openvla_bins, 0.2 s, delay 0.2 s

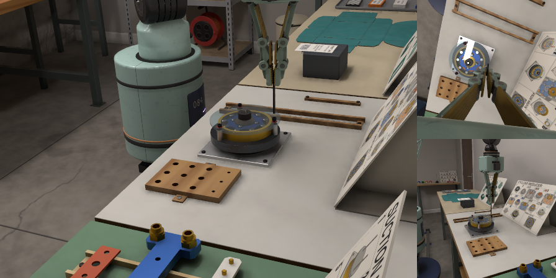R 140 -140 1219, 6 90 43, 98 4 -22, 4. Base. Camera 1413, -6 -90 -43

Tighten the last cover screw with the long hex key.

128 130 127 129 137 133 0 128 128 128
